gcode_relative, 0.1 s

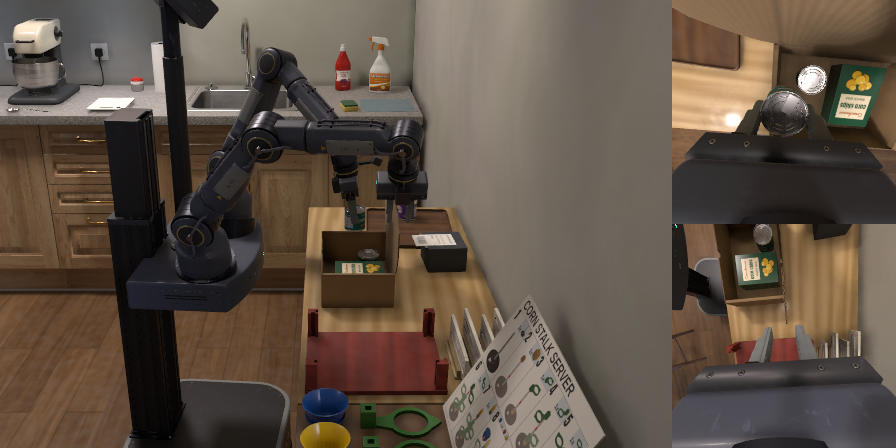R 559 -290 288, -3 37 -93, 100 8 0, 32. L 442 41 156, 17 4 -98, 8 -100 -2, 57. Base. Camera 527 -1899 938, -6 92 -39, 100 7 0

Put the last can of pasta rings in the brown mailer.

T2 G91 G1 X-4.0 Y-15.2 Z-17.5 A-0.7 B0.1 C0.1 S52.5
